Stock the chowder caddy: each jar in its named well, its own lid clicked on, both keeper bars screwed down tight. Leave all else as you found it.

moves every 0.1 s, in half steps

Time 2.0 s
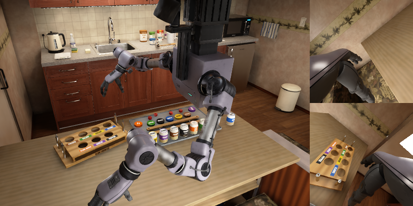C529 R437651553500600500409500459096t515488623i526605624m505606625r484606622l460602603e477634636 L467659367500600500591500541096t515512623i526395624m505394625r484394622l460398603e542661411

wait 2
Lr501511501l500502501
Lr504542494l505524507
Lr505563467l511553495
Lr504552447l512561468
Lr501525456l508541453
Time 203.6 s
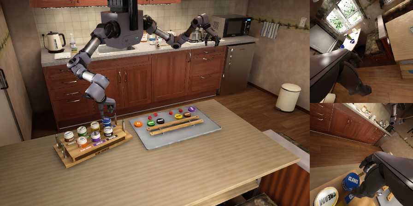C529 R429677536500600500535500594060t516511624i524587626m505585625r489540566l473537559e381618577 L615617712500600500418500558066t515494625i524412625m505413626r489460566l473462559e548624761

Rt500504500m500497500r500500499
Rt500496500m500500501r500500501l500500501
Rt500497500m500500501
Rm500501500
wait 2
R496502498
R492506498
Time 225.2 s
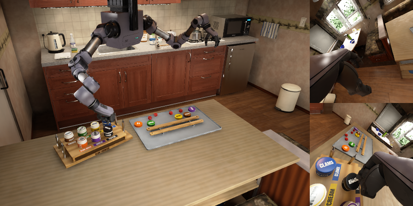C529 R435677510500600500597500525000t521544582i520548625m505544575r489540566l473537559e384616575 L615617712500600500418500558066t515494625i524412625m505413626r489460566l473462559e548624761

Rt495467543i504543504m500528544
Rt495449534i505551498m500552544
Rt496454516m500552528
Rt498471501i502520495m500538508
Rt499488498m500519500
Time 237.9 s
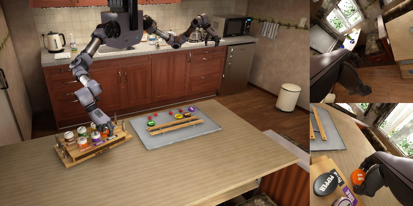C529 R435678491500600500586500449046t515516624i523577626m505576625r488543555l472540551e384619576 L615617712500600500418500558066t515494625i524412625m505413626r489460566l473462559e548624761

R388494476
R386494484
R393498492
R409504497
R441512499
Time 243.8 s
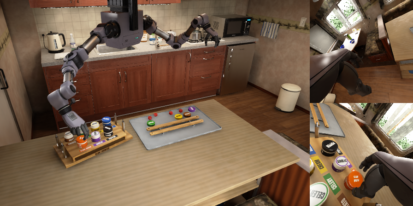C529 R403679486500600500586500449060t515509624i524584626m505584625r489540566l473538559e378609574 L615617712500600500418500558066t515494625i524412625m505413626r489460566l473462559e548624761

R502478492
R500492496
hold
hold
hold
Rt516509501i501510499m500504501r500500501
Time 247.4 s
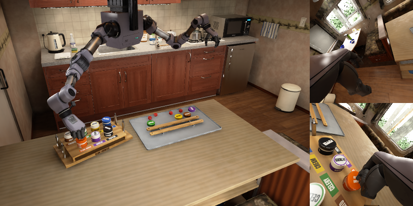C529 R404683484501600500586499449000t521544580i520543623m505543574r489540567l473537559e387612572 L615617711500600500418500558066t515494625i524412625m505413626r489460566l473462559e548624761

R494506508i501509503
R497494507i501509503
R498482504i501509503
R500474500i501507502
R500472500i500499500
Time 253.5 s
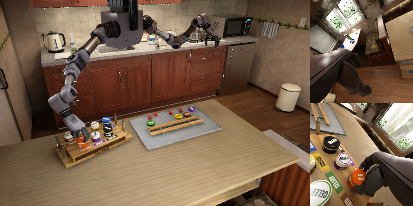C529 R403685487500600500586500449046t514517624i523578625m505578625r489540559l473537554e381613574 L615617712500600500418500558066t515494625i524412625m505413626r489460566l473462559e548624761

R500492500
R500494500
Rt504530492r500501499l500501498
R500498500
hold
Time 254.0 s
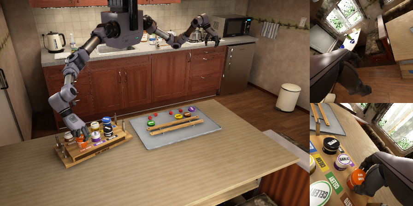C529 R403684487500600500586500449046t515517624i523578625m505577625r488542557l473539552e380612574 L615617712500600500418500558066t515494625i524412625m505413626r489460566l473462559e548624761

hold
Rr500501499l500501499
R500502500
R500508500
R500512500
R500514500t502522495i499487498m500489497
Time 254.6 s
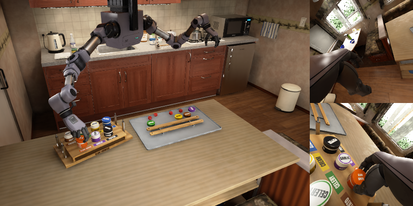C529 R403685487500600500586500449046t515517624i523578626m505578625r488543556l472540550e381613574 L615617712500600500418500558066t515494625i524412625m505413626r489460566l473462559e548624761

R500510500t501508499i500496499m500496499
R500508500t500499500i500501500m500501500
hold
R499506502i500501500m500501500
R499500502t500500499i500501500m500501500
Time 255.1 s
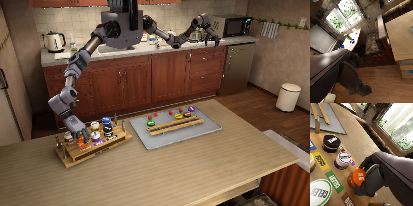C529 R403687487500600500586500449050t515515624i523580625m505579625r488543556l472540550e383614574 L615617712500600500418500558066t515494625i524412625m505413626r489460566l473462559e548624761

R500492500t500498500i500503500m500503500
R504474502t500493500i501507500m500507500r500499503l500499503
R512452503i500505500m500506500r500498506l500499504
R538438513499498502500t500497500i500502500m500502500r500498507l500499505
R568436525500496500500i500498500r500498506l500499505
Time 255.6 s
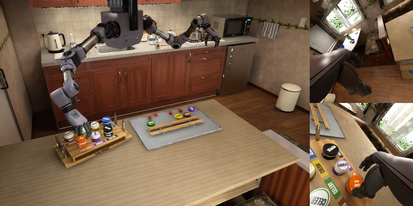C529 R406678488499600499586500449062t515508624i524586625m505585625r488541561l473539554e374607575 L615617712500600500418500558066t515494625i524412625m505413626r489460566l473462559e548624761

R594450540501494498500r500499505l500499504
R606472548501492498500t500501500i500499500l500499504
R609490549501492498500
R611500550501492498500
R609506549501492498500
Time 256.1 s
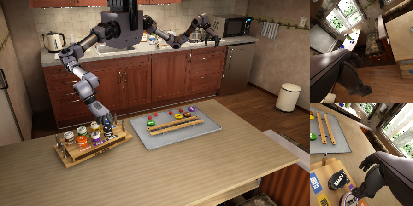C529 R435672500500600500590500456060t515510624i524584625m505584625r489540566l473538560e370604576 L615617712500600500418500558066t515494625i524412625m505413626r489460566l473462559e548624761

R607510550500490500500
R608512553500490500500
R607512555500490500500
R604512556500492500500
R605512558500492500500
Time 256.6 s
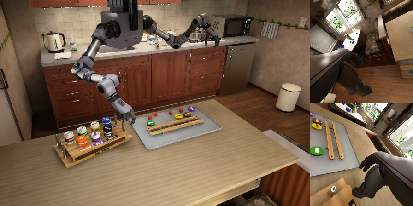C529 R463675514499600500593501463060t515510624i524584625m505584625r489540566l473538560e385627582 L615617712501600500418500558066t515494625i524412625m505413626r489460566l473462559e548624761

R602512559500492500500
R602512561500490500500
R601512563500490500500
R598510564501492498500
R599510567501492498500
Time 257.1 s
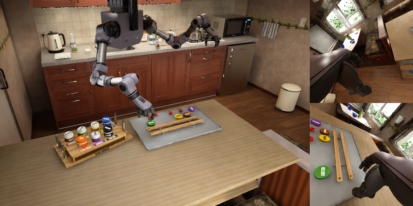C529 R487677528500600500595500470060t515510624i524584625m505584625r489540566l473538560e409644591 L615617712501600500418500558066t515494625i524412625m505413626r489460566l473462559e548624761

R597512566500490500500
R596512568500490500500
R597512570498492499500
R595512571500492500500
R594512573500492500500
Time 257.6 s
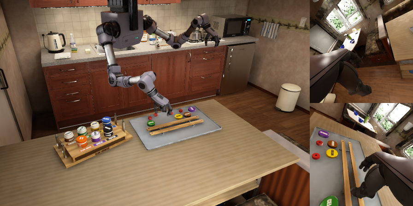C529 R515681547500600500598500478060t515510624i524584625m505584625r489540566l473538560e435652606 L615617712501600501418500558066t515494625i524412625m505413626r489460566l473462559e548624761

R592510572500490500500
R590512576500490500500
R590512576500492500500
R589514578500492500500
R587516579498492499500
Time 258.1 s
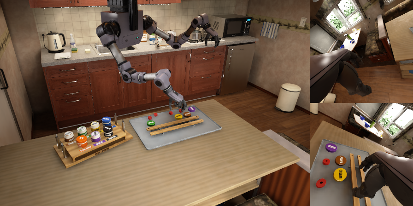C529 R536683565500600500599500485060t515510624i524584625m505584625r489540566l473538560e456650621 L615617712500600500418500558066t515494625i524412625m505413626r489460566l473462559e548624761

R584520580498492499500
R580530578500494500500
R574538573500494500500
R552546553
R529550532
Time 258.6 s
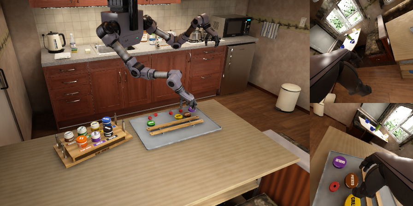C529 R557693584500600500600500491060t515510624i524584625m505584625r489540566l473538560e469644632 L615617712501600501418500558066t515494625i524412625m505413626r489460566l473462559e548624761

R509540509
R504526502
R501512498
R498506499
hold
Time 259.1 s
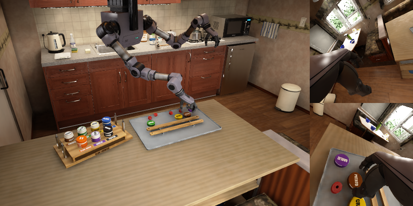C529 R557698584500600500600500490060t515510624i524584625m505584625r489540566l473538560e469643632 L615617712500600500418500558066t515494625i524412625m505413626r489460566l473462559e548624761

hold
hold
R498506499
R496512500
R496518500
R498522499
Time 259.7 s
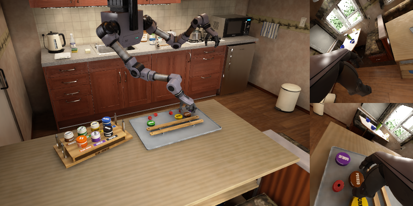C529 R557700584500600500600500491060t515510624i524584625m505584625r489540566l473538560e469644632 L615617712500600500418500558066t515494625i524412625m505413626r489460566l473462559e548624761

R498526499
R498524499t500502500i500498500m500498500
R500518500t500505500i500495500m500495500
R502512501t500509500i499492500m500492500
Rt500511500i499490500m500490500
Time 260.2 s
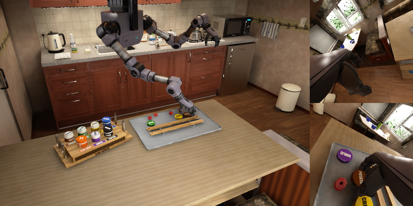C529 R557706584500600500600500490049t515515624i523578626m505579625r489540566l473538560e469643631 L615617712500600500418500558066t515494625i524412625m505413626r489460566l473462559e548624761

R500502500t500503500i500496500m500495500
Rt501510499i500497499m500497499r500500499l500500499
Rt502522496i499492498m500493497r500500497l500500497
Rt503530493i499488498m500489496
Rt502528493m500487496r500500497
R500498500t502529493i499484497m500484496r500500497l500500498
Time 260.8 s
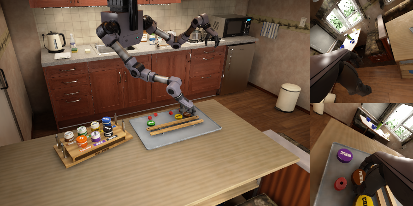C529 R557706584500600500600500490046t515517624i523578625m505578625r489540563l473538557e469643631 L615617712500600500418500558066t515494625i524412625m505413626r489460566l473462559e548624761

R497482496t502528493l500500498
R492462489500502500500r500500497l500500498
R478444467500508500500m500485496r500501497l500500498
R459440445500518500500
R445446430500528500500t503529493r500501498l500501498
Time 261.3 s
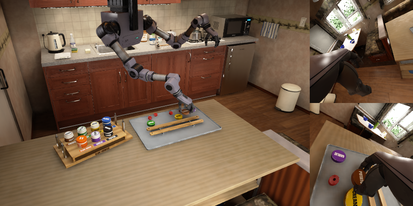C529 R552696578500600500599500484046t514517624i523577625m505578625r488541558l473538554e466646631 L615617712500600500418500558066t515494625i524412625m505413626r489460566l473462559e548624761

R440458425500536500500
R436472425502540501500r500501498l500501498
R438480426500542500500
R435486427499542502500
R434488429499542502500r500501499l500501499
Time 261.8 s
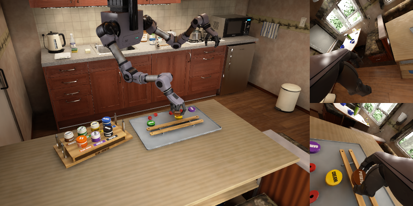C529 R537688561501600500589499455046t514517624i523577625m505578625r488542556l473539552e456651625 L615617712500600500418500558066t515494625i524412625m505413626r489460566l473462559e548624761

R434492433500540500500
R434492438500540500500
R431492436499540502500
R432492439499540502500
R429492440500540500500
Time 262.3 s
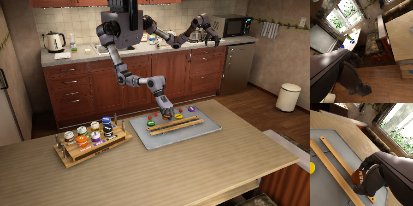C529 R518686543500600500564500423046t514517624i523577625m505578625r488543555l472540551e446653618 L615617712500600500418500558066t515494625i524412625m505413626r489460566l473462559e548624761

R429492444500540500500
R428492446499540502500
R428492446499540502500
R425492447500540500500
R422492450500540500500
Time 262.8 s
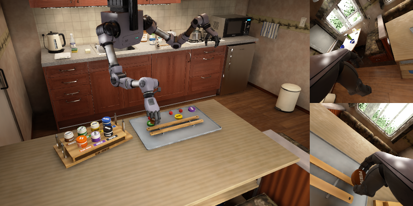C529 R499684529500600500533500406046t514517624i523577625m505578625r488543555l472540551e436654610 L615617712500600500418500558066t515494625i524412625m505413626r489460566l473462559e548624761

R423492453499542502500
R422492454499542502500
R421492456499540502500
R419492457500540500500
R421492461500540500500
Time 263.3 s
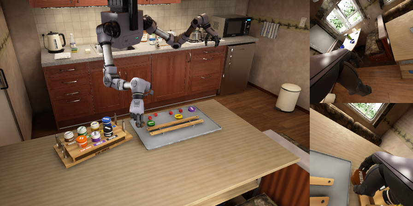C529 R478682518500600500497500400046t514517624i523577625m505578625r488543555l472540551e426652603 L615617712500600500418500558066t515494625i524412625m505413626r489460566l473462559e548624761

R418492463499542502500
R419492466499540502500
R416492467500540500500
R415490469500540500500
R417490470499540502500
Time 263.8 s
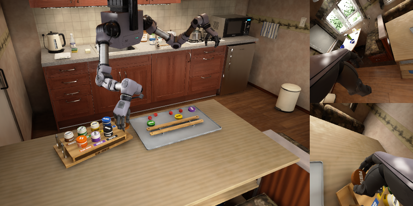C529 R457680509501600500462500408046t514517624i523577625m505578625r488543555l472540551e415648595 L615617712500600500418500558066t515494625i524412625m505413626r489460566l473462559e548624761

R414490471501540503500
R413492474502540501500t504529492l500501500
R409492477500542500500
R408492479500540500500
R410492480500540500500
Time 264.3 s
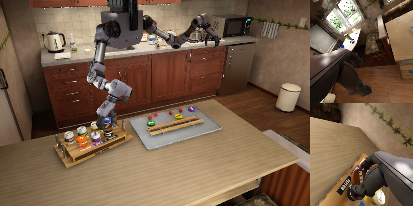C529 R434677503501600500431500427046t515517624i523577625m505578625r488543555l472541551e403641588 L615617712500600500418500558066t515494625i524412625m505413626r489460566l473462559e548624761

R407492481499540502500
R408492483499540502500
R408492488502540501500
R406492489502540501500
R403494490500542500500
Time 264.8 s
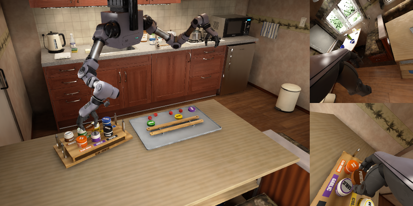C529 R409675499500600500410500457046t515517624i523577625m505578625r488543555l472541551e392632583 L615617712500600500418500558066t515494625i524412625m505413626r489460566l473462559e548624761

R407496491500540500500
R405498495500538500500
R411504496499526502500
R419512497501514503500
R443522500502506501500
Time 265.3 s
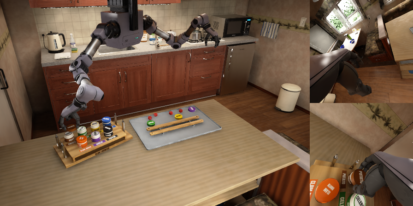C529 R388676498500600500402500482046t515517624i523577625m505578625r488543555l472541551e381623580 L615617712500600500418500558066t515494625i524412625m505413626r489460566l473462559e548624761

R467528500500502500500
R487526500
R497518501
hold
R500504500
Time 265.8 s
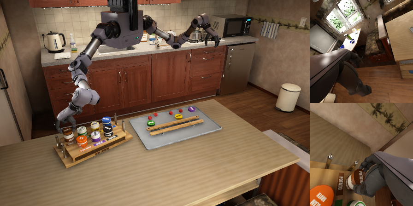C529 R382681498500600500401500484046t515517624i523577625m505578625r488543555l472541551e380624581 L615617712500600500418500558066t515494625i524412625m505413626r489460566l473462559e548624761

hold
hold
hold
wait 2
R498500499502500492500
R496500500504500482500t502529493
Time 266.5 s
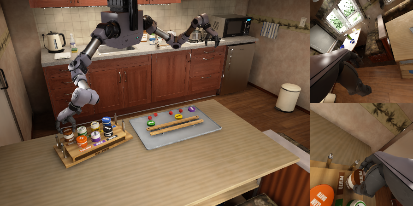C529 R382682498503600501401504484046t515517624i523577625m505578625r488543555l472541551e380623581 L615617712500600500418500558066t515494625i524412625m505413626r489460566l473462559e548624761

R492502498504500478500
R492504498504500478500
R496506500503500484500
R498506499502500492500
R502506501
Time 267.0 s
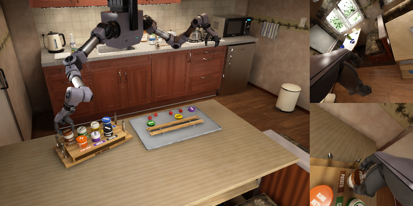C529 R381683498517599503403517484046t515517624i523577625m505578625r488543555l472541551e374616580 L615617712500600500418500558066t515494625i524412625m505413626r489460566l473462559e548624761

R506504501
R508504502498500504500
R510504502498500508500
R508506502497500516500
R507504499497500521500
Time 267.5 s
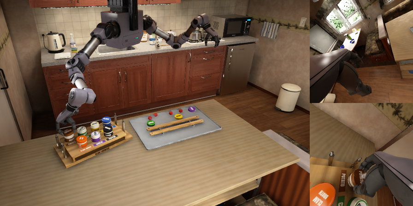C529 R383684498509600501402509484046t515517624i523577625m505578625r488543555l472541551e377620581 L615617712500600500418500558066t515494625i524412625m505413626r489460566l473462559e548624761

R504508502497500521500
R502506501497500516500
hold
hold
hold
